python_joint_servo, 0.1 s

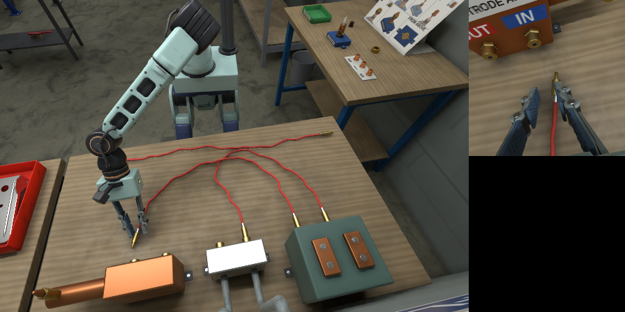R joints -14 59 -53 95 -85 -51 -92, 667 -180 903, 52 7 -85, 13 -99 -1, 29. Torso joints 377. Base. Camera 907 104 1592, -57 3 -82, 7 100 -2
arm.servo_j([-0.237, 1.032, -0.932, 1.660, -1.480, -0.883, -1.598])
arm.gripper.move(0.029)
torso.move(0.377)
base.move(0.000, 0.000, 0.000)

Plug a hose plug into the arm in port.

arm.servo_j([-0.265, 0.980, -0.980, 1.710, -1.515, -0.913, -1.595])
